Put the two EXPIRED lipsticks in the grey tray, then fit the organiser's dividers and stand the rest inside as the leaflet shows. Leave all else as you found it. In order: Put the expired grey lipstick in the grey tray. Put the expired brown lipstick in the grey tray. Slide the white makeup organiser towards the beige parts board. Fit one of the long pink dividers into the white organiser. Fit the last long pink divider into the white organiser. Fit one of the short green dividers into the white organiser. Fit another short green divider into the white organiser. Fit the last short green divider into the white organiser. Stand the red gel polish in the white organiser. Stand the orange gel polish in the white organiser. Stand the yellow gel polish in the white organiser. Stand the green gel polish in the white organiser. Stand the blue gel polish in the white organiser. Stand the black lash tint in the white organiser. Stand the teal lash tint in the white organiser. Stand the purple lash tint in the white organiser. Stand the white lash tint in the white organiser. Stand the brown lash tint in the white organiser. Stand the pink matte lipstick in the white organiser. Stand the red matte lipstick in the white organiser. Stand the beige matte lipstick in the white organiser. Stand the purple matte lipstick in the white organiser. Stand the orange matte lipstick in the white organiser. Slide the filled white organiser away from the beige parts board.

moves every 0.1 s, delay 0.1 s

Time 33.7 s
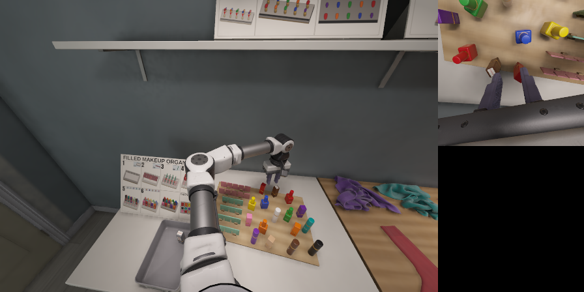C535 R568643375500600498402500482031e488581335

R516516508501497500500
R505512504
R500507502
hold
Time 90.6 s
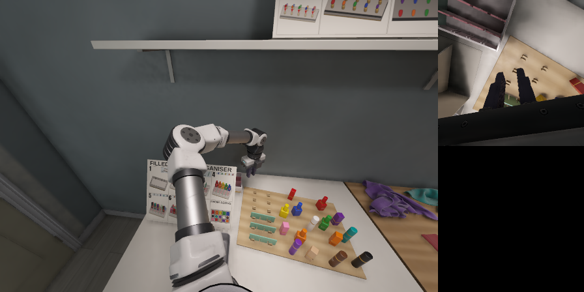C535 R541642384500600499586501550020e478553328

R511500470500482500500e492498497
R509500469500482500500e489502497
R508501469500481500500e490503498
R508502468499481500500e491506499
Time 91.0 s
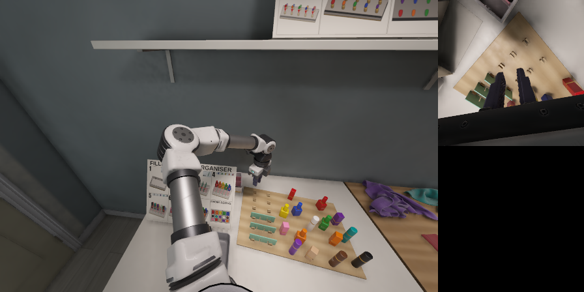C535 R546642370500600500570500572020e474552327

R509502469499482500500e492505499
R509504469500482500500e497501499
R508507470500481500500e500495498
R508511471500481500500
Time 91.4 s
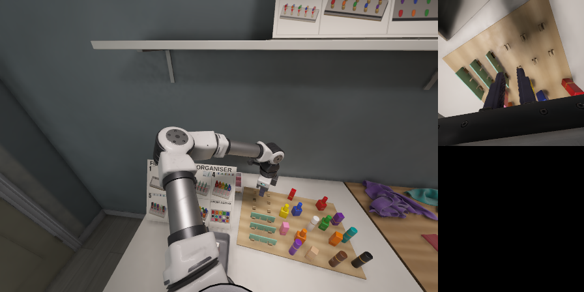C535 R550643357500600500547500588020e471554326

R507517473499483500500
R507525477499487500500
R505528483500492500500
R503525491500496500500
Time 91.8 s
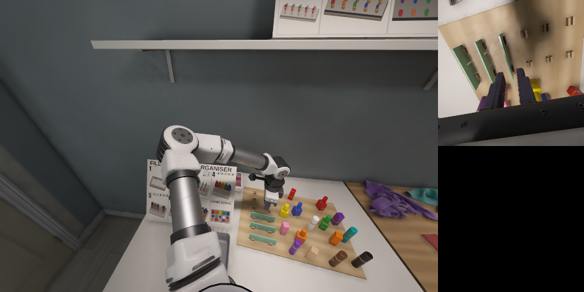C535 R553652346500600499526501597020e474553327

R501518497
R500510500
R500504500
hold
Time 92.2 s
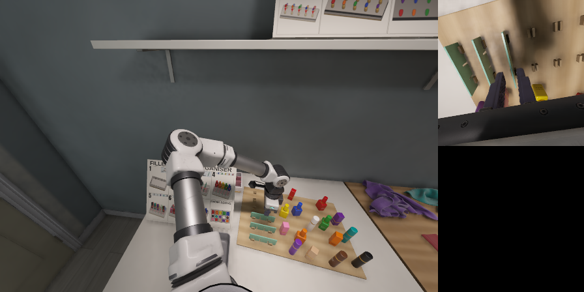C535 R553658344500600499524501597020e476557329

hold
hold
R499507501
R499514501
R499518500500501500500
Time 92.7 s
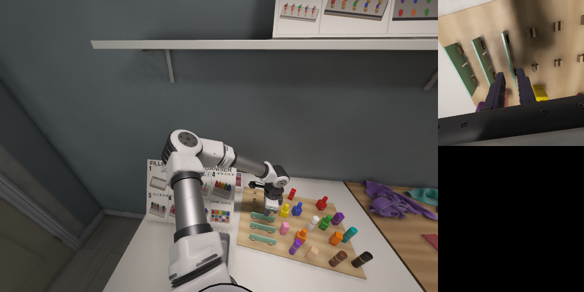C535 R553659344500600499524501597020e476558329

R499519501501501500500
R500518500
R500514500
R500509500
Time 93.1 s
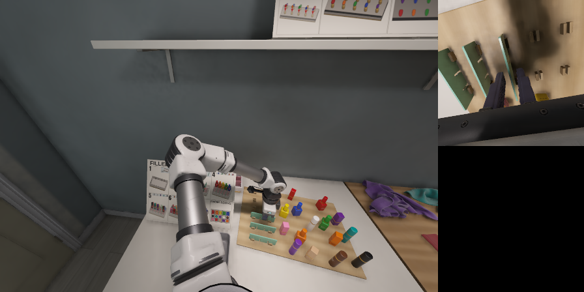C535 R553667344500600500525500597020e477562331

R500505500
hold
hold
hold
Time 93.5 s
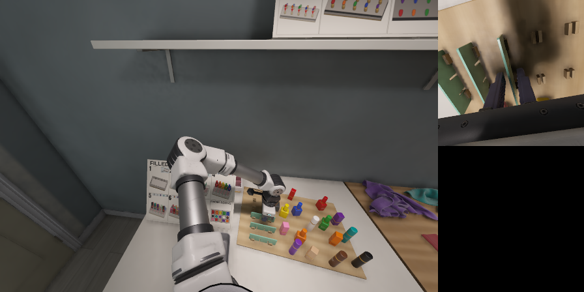C535 R553670344500600500525500597020e478564331

R500500500500500500480
hold
hold
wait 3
R500495501
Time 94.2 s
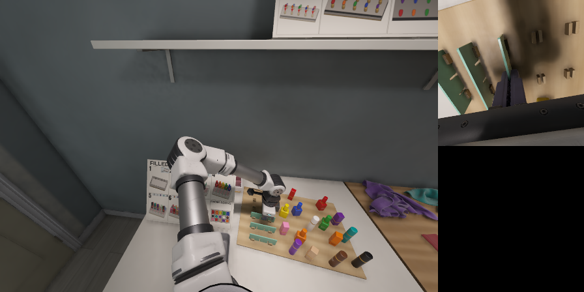C535 R553670344500600500525500597003e478564331

R500485500
R500472500
R500459500
R499451502
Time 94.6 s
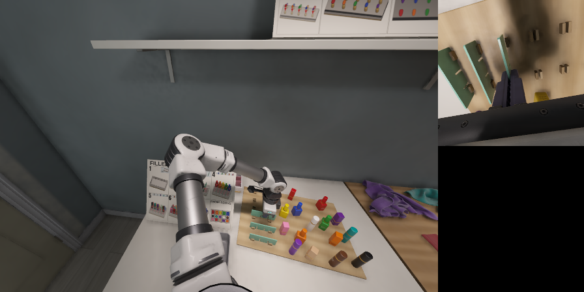C535 R553664344500600500525500597002e476560330

R498450506499502500500e489478489
R497458512499507500500e485497494
R495470519500513500500e487508498
R493482524500517500500
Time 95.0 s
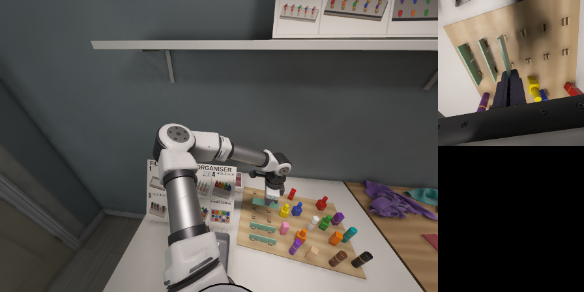C535 R552643347500600500529500596002e471552326

R493488526500518500500
R492491528500518500500
R492494529500519500500
R492497529500519500500
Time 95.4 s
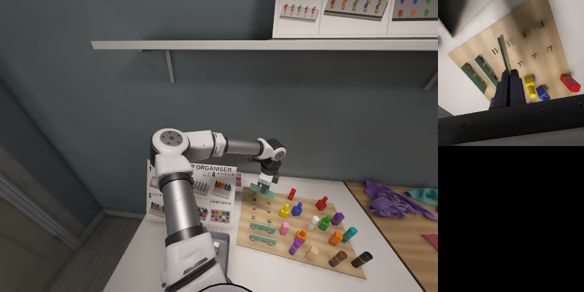C535 R549637358500600499553500585002e469555326

R492499530500519500500
R492500530501519500500
R492500529501518500500
R491500529501518500500
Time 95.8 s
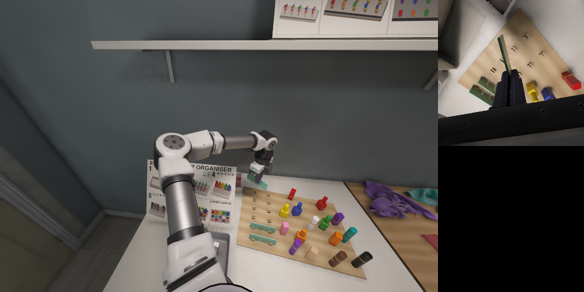C535 R546636371500600499575500566002e470559327

R491500529500519500500
R488500528500519500500
R485500526501519500500
R481500523501519500500
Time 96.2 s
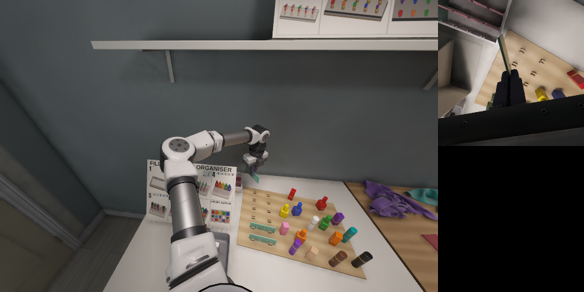C535 R541636384500600499591500542002e472563329

R478500521500518500500
R476500519500518500500
R474500515500519500500
R472500512500519500500
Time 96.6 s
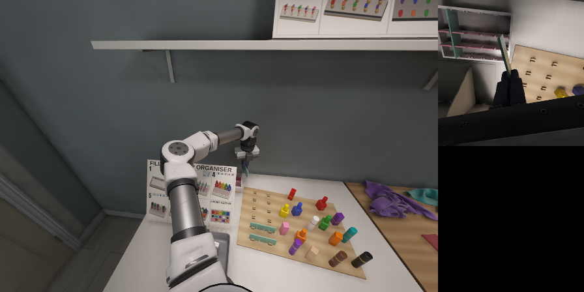C535 R532636393500600499599500516002e471566329

R471500510500518500500
R468505511501514500500
R460512513501508500500
R462524512500503500500
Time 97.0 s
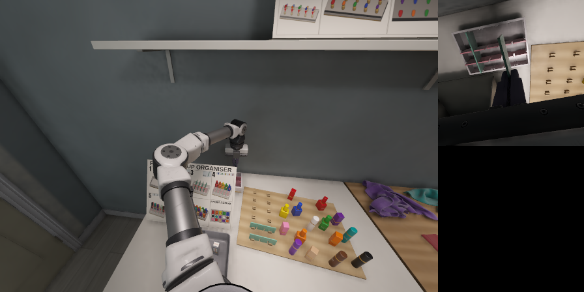C535 R519637398500600499599500490002e465568327

R472537509
R485540505
R494532502
R498519501
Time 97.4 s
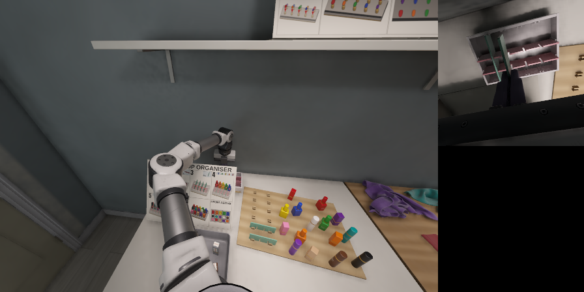C535 R507651402500600499599500487002e462576326

R500509500
hold
hold
hold
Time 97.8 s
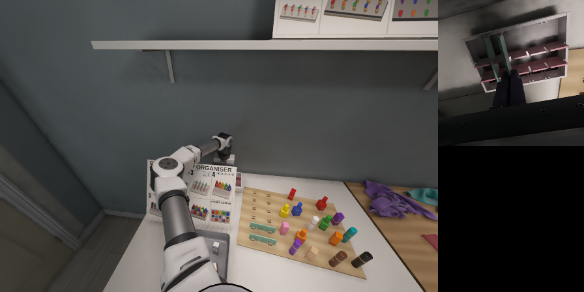C535 R506656402500600499599500487002e462579327

hold
Re504489502
Re507478502
R501500500e511474503
Re514473503
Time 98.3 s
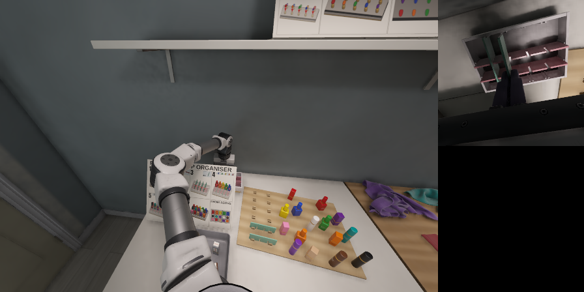C535 R506656402500600499599500487002e463574327

Re515473502
Re516476502
R501499500e517477501
Re514484501
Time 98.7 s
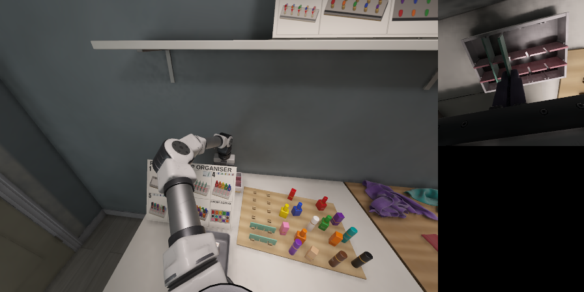C535 R506656402500600499599500487002e470563328

hold
hold
hold
R499505500
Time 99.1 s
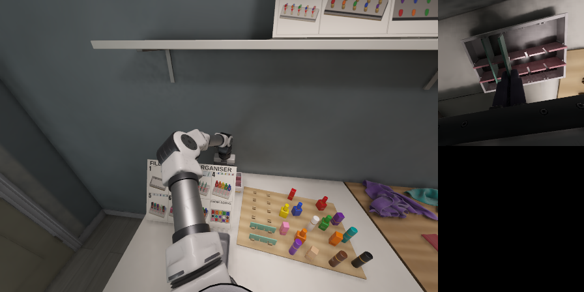C535 R507656402500600499599500487002e473558328

R498510500
R499512500e496512502
R501511500e495512501
R501508500e496510501
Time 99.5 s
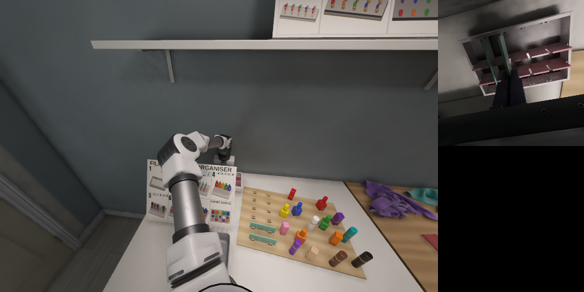C535 R506660402500600499599500487002e473561329

Re496507500
R498501500
R497501499500499500500e495504499
R497501500e496504499
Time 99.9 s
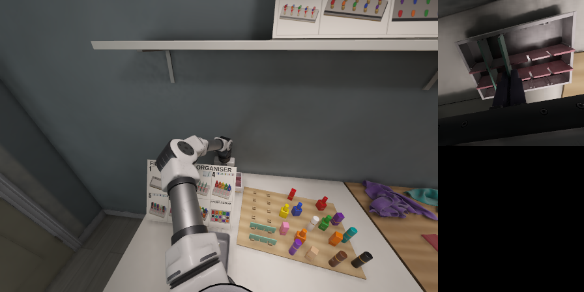C535 R506662402500600499599500487002e471565329

R498501500500501500500e498503500
hold
R502502500500502500500
R502502500500501500500
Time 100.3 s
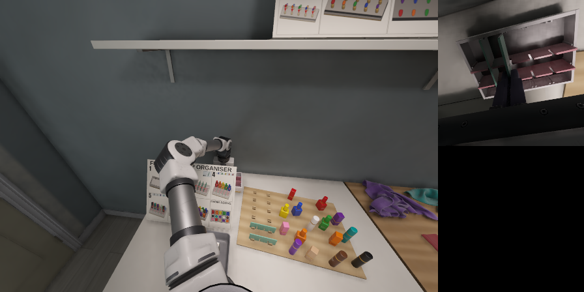C535 R506662402500600499599500487002e470566329

R502502500501499500500
R501503500
R501504501
R500508501
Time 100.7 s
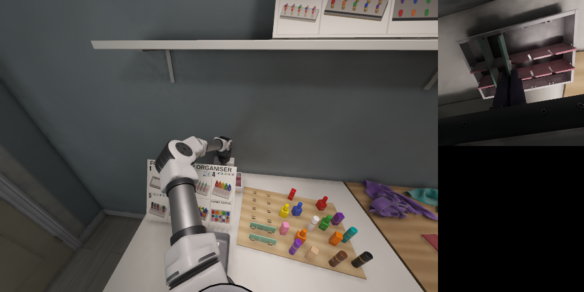C535 R506662402500600499599500487002e470566329

R501510501
R501511501
hold
hold
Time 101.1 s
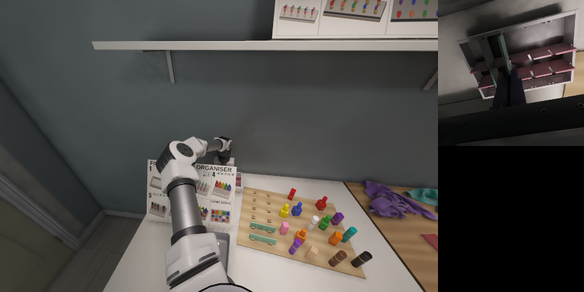C535 R506662403500600498599500487002e471566330

R501506500
R501501500
R501495500
R501489500
R500486500500500500500
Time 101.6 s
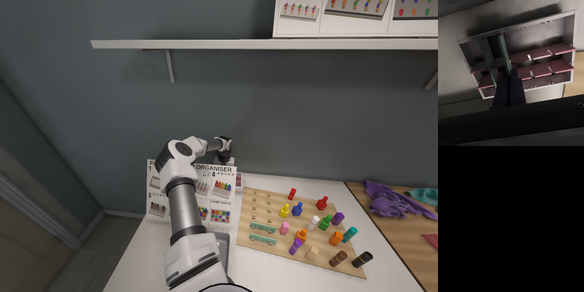C535 R506661402500600499599500487002e470565329

R499488500
R499493501
R500497500
R501499500
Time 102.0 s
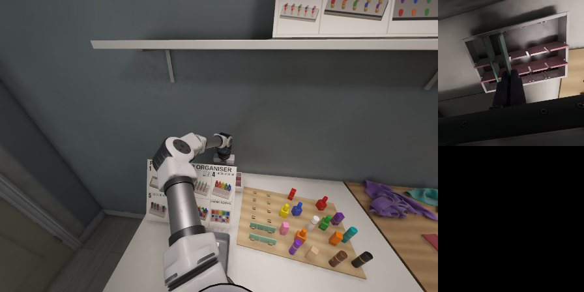C535 R506656402500600499599500487002e469562328

hold
hold
hold
R500505500
R500509500501499501500
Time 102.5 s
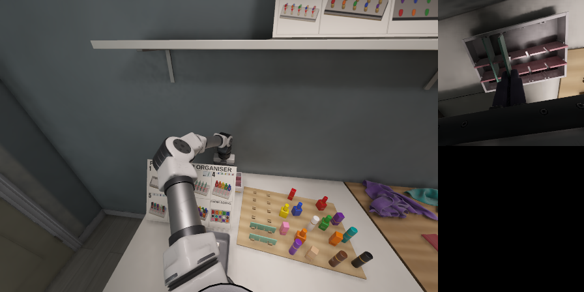C535 R506656402500600499599500487002e470562328

R500511500
R499510499
R499506499
R500503500
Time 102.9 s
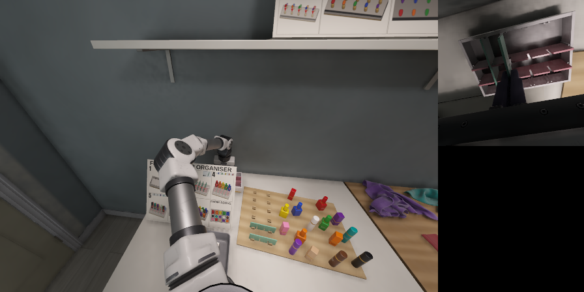C535 R506660402499600500599501488002e470564329

R501501500
R503501500
hold
hold
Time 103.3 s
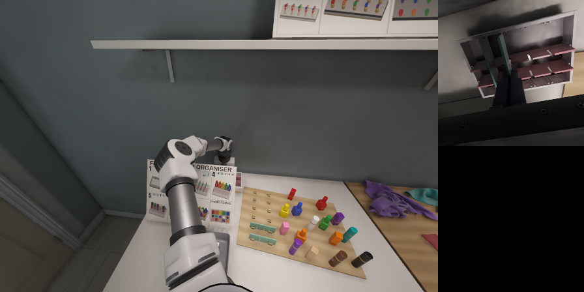C535 R506661402499600500599501488002e470565329

R499500501
R497500501500501500500
hold
R500501500
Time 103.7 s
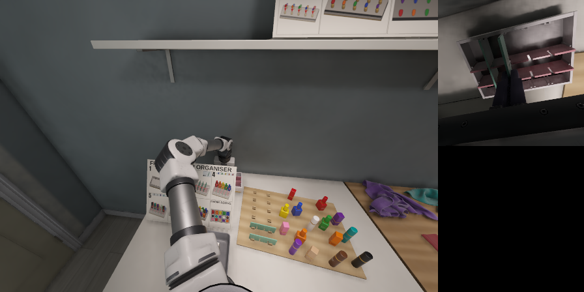C535 R506661402499600500599501487002e470565329

R502501500
R503501500
hold
hold
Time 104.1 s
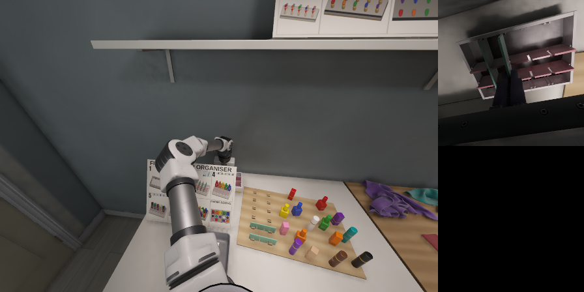C535 R507661402499600500599501487002e470565329

R499501500500499500500
R497501499500498500500
hold
hold
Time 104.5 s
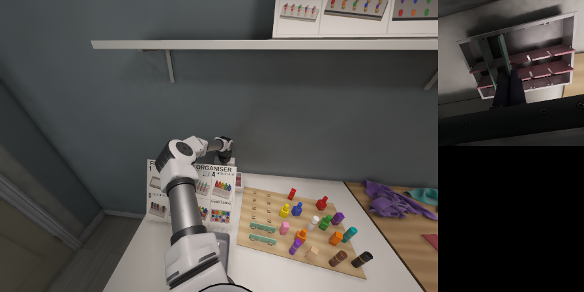C535 R506661402499600500599501488002e470565329

R501501500
R502501500500500500500
R503502500
R502502500
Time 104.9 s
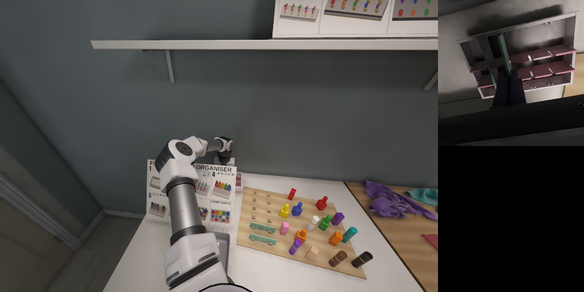C535 R506662402499600500599501489002e470565329

R500502501500501499500
R498502501500502499500
R498502501500502500500
R499503501
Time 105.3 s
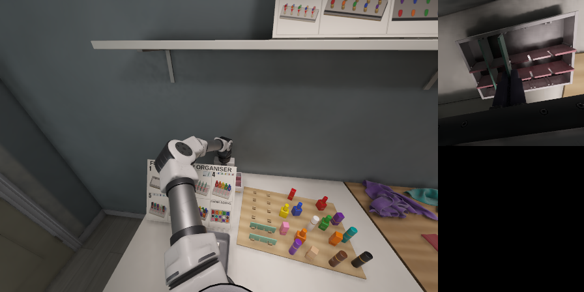C535 R506662402500600500599500488002e470565329

R501503501
R502503501
R502504501
R502504501
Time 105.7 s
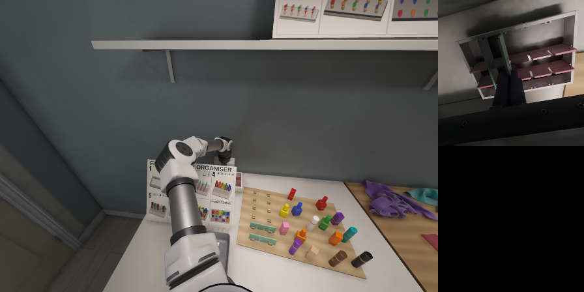C535 R506662402499600500599501487002e470565329

R501505501
R500506501500500499500
R500508501
R500510500
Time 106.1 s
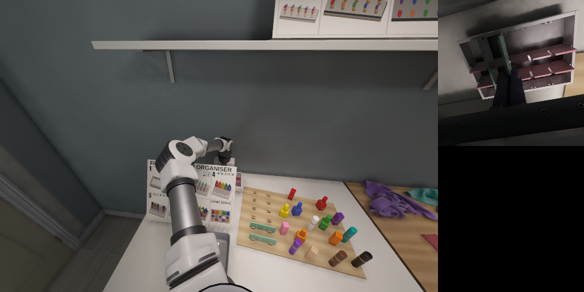C535 R506662402499600500599501488002e470566329

R500510501499500500500
hold
hold
R500504501
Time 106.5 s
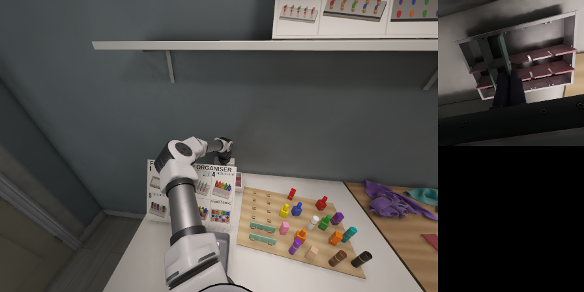C535 R506662403499600501599501488002e470566330

R500499501
R500494500
R500489500
R500486500
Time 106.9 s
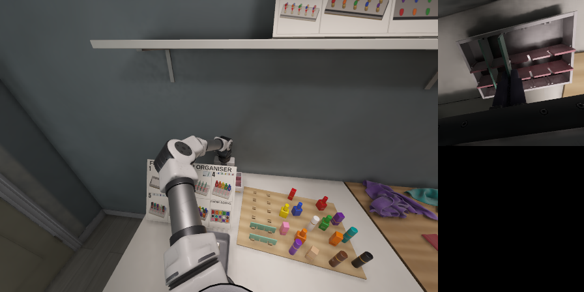C535 R506660402499600500599501488002e470565328

R500488500
R500493500
hold
R500499500
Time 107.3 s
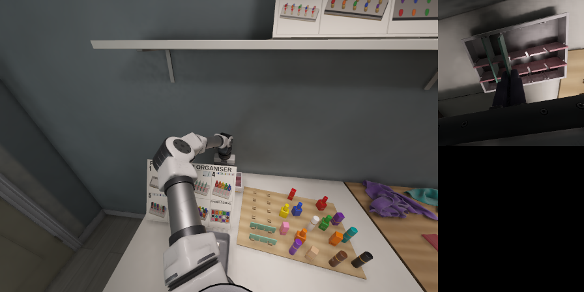C535 R506656402499600500599501488002e470562328

hold
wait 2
R499504501
R499509501
R499511500
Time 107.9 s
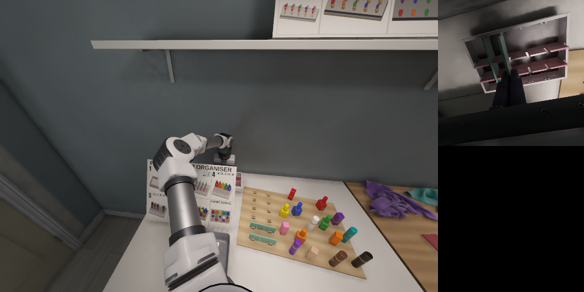C535 R506657402499600500599501488002e470563328

R499510499
R499506499
hold
R502501500
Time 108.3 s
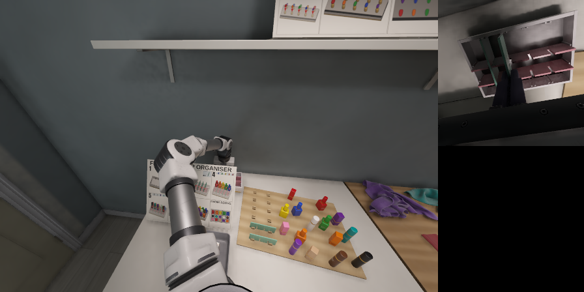C535 R506661402499600500599501488002e470565329

R503501500
hold
hold
R499500501
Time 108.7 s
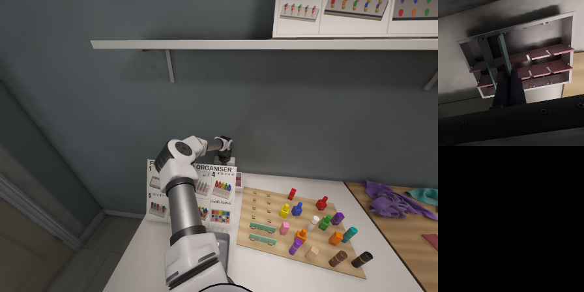C535 R507661402499600500599501488002e470565329

R498501501500501500500
R498501500
R499501500
R501500500
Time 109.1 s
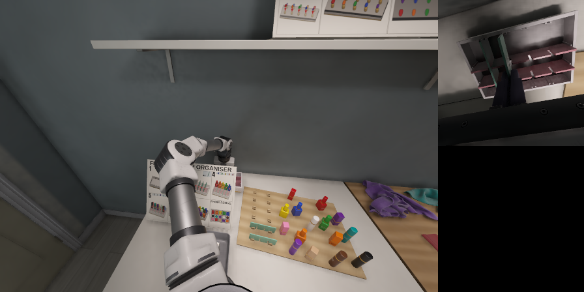C535 R506661402499600500599501487002e470565329

R503501500
hold
hold
R499500500500499500500
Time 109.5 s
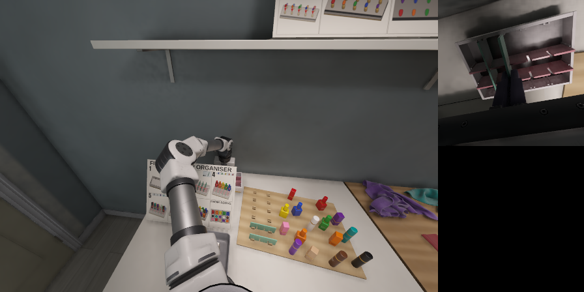C535 R507661402499600500599501487002e470566329

R497501499500498500500
hold
hold
R501501500
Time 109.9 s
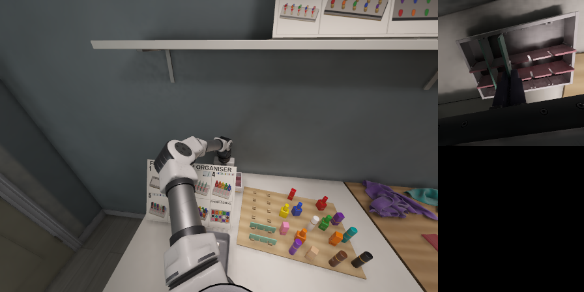C535 R506662402500600500599500489002e470565329

R502501500
R503501500
R502501500
R500502500500501500500
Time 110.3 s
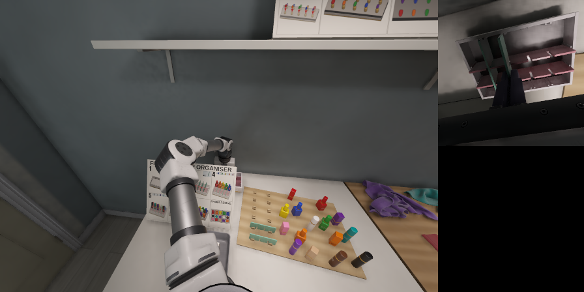C535 R506662402499600500599501489002e470565329

R498502501500502500500
hold
hold
R500500500
